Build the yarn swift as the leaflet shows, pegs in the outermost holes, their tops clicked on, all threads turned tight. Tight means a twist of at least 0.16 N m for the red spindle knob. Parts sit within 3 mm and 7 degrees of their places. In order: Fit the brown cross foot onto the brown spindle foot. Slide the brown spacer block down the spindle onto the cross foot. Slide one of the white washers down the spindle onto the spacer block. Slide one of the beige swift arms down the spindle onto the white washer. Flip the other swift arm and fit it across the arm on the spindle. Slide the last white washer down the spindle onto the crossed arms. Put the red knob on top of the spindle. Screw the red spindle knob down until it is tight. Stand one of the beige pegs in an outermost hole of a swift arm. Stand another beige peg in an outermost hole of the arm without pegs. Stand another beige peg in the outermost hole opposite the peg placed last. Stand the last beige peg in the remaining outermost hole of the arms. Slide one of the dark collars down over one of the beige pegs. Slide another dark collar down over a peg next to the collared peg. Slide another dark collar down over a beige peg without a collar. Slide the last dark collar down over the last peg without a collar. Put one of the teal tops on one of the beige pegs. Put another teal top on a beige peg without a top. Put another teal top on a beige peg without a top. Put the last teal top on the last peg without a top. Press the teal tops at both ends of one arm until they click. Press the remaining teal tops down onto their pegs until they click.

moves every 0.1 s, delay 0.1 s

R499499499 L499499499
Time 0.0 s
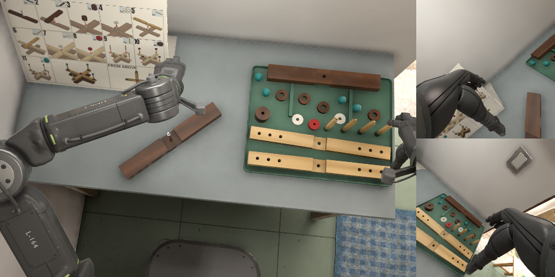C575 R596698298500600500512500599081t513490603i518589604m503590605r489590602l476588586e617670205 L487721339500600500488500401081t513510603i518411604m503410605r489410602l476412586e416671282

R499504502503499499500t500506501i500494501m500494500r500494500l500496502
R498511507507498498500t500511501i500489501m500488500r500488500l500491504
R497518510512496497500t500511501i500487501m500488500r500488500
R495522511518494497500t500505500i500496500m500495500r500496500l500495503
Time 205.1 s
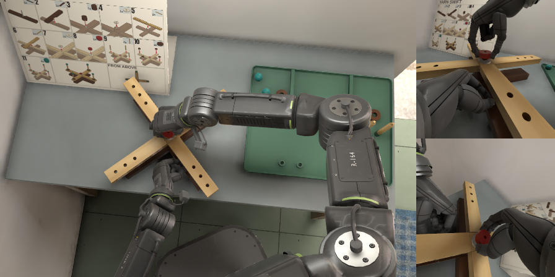C575 R479758322500600499401500514024t511521604i520557606m506559604r492535548l482534543e571690306 L487774303557571541558500418000t515467604i514456604m506463561r492466555l482467549e447725199

R500499501502568502500t504519494i499489496m499490497r499501499
R500499501502563501500i499490497
R501499501502555501500m500491497
R501499501502538500500
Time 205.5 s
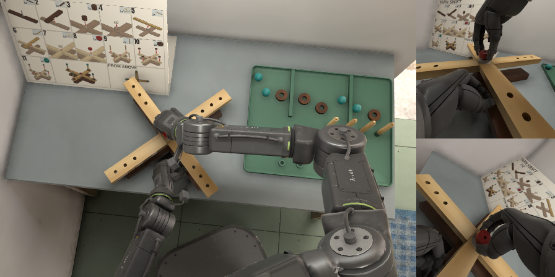C575 R478758322498600500432499574023t511521604i521556605m505558605r491536547l482535542e570704294 L487774303557571541558500418000t515467604i514456604m506463561r492466555l482467549e447725199

R501499500
Rt503518495
Rt503517496i498491498m500492498
R501499500500501500500
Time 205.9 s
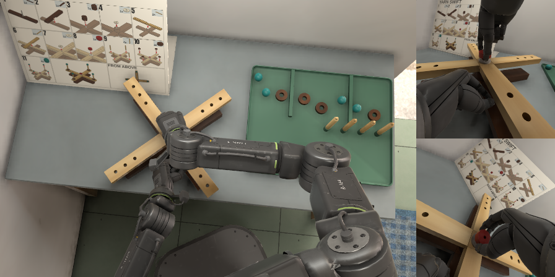C575 R478758322498600502459497591023t513521604i521556605m505558605r491536547l482535542e564710289 L487774303557571541558500418000t515467604i514456604m506463561r492466555l482467549e447725199

Rt502515496i498492498m500493498
Rt501511497i498494498m500495498
R500499500500495500500t500504499i500498499m500498499
R500499500500489500500t500499500i501500500m500501500
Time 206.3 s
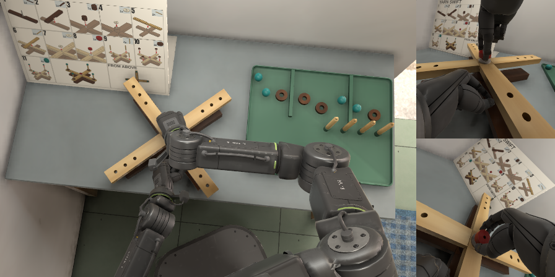C575 R479758322498600502460497592024t513521604i520557606m506558605r491536547l482535542e564710289 L487774303557571541558500418000t515467604i514456604m506463561r492466555l482467549e447725199

R500499500500477500500t500499500i500501500m500501500
R501500499500465500500t500499500i500502500m500502500e521479520
R501500499500453500500t500498500i500503500m500503500
R501500500500445500500t499495500i500506500m500506500r500499501l500500501
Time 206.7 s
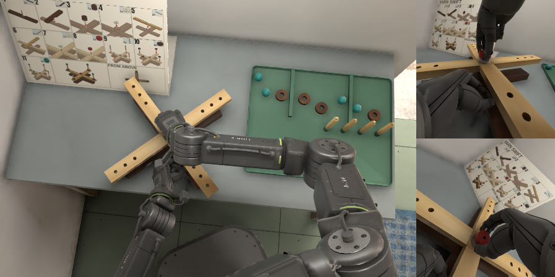C575 R478758322498600502444498582027t514519605i521558605m506559605r491536547l482535542e567707291 L487774303557571541558500418000t515467604i514456604m506463561r492466555l482467549e447725199

R501500500499440500500m500504500r500498503
R501499500499439501500t499498500i499503500m500501500r500499505l500499503
R502498502499439501500l501498505
R502498503499439501500r500500502
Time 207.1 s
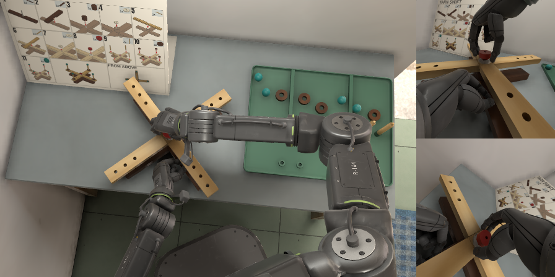C575 R478758321499600500406499535037t513514605i521564605m506564605r491534550l481535544e572695302 L487774303557571541558500418000t515467604i514456604m506463561r492466555l482467549e447725199

R501497505499439501500r500500502l500500503
R499497503499439502500l500500501
R497496500498442503500r500500502l500500501
R497496498498449503500r500500502l500500501
